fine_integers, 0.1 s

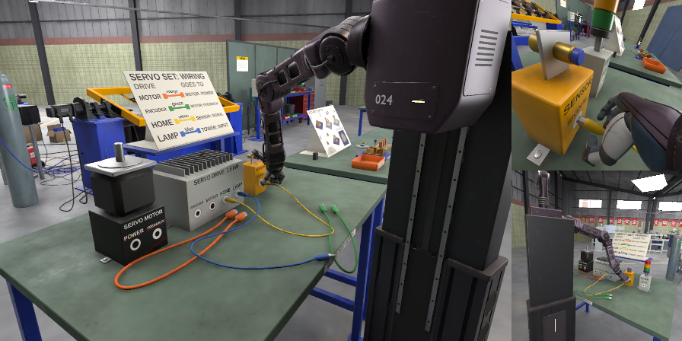R -96 -654 46, 19 -42 -89, -94 -34 -4, 16, tips 14 19 91, 14 60 91, 6 36 62, -8 33 55, -18 33 50. Base. Camera 641 298 471, -56 -78 -29, -81 58 -1
-9551,-65450,4624,23233,-16389,5929,1629,1380,1920,9063,1406,5974,9145,557,3644,6211,-832,3336,5522,-1756,3316,4986,0,0,0

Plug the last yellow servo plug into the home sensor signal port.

-9521,-65502,4516,23238,-16385,5941,1657,1398,1858,9069,1408,5966,9146,558,3682,6166,-836,3358,5432,-1730,3318,5003,2,-11,6
